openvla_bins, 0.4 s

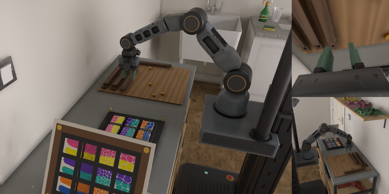R -89 -115 1359, -3 84 54, 97 16 -19, 38. Base. Camera 737, 4 -84 -54

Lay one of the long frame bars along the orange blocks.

106 95 191 128 128 128 103 128 128 128
